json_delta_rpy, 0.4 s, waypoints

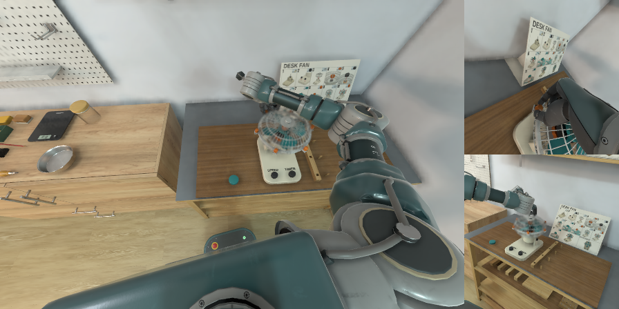R 601 -299 197, 2 -7 -100, 34 -94 7, 3, tips 15 34 125, 15 61 126, 6 43 74, -10 40 66, -21 39 59. Base. Head -14 60. Camera 119 -20 724, 48 -11 -87, -23 -97 0

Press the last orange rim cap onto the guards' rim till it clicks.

{"arm": {"position": {"x": -0.1, "y": -0.3, "z": 2.6}, "grip": 0.00, "thumb": {"thumb_x": 1.1, "thumb_y": 15.9, "thumb_z": -6.2}, "index": {"index_x": 2.3, "index_y": -15.0, "index_z": -6.0}, "middle": {"middle_x": 0.0, "middle_y": 0.2, "middle_z": -4.6}, "ring": {"ring_x": 0.0, "ring_y": 0.0, "ring_z": -4.6}, "little": {"little_x": 0.0, "little_y": 0.0, "little_z": -3.0}}, "base": {"forward": -0.3, "left": -0.8, "turn_left": 0.0}, "head": {"pan": 0.8, "tilt": -0.1}}
